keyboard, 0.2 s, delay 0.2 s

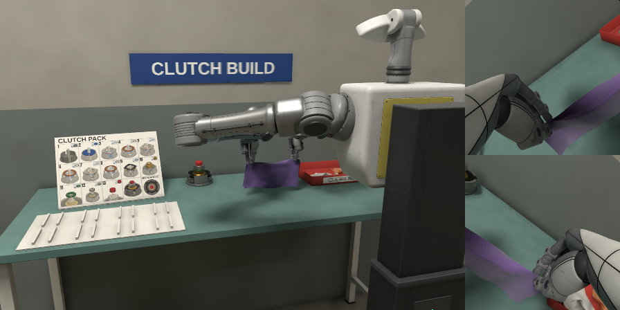R 276 411 1540, 0 100 1, -24 -1 97, 0, tips 18 45 133, 26 61 135, 6 61 135, -11 46 60. L 78 410 1491, 0 100 0, 23 0 -97, 1, tips 17 -42 133, 25 -59 135, 7 -58 135, -11 -46 60. Base. Camera 564, 0 25 97, 100 0 0

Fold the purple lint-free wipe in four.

R> d1 f3 s1 L> f3 x1
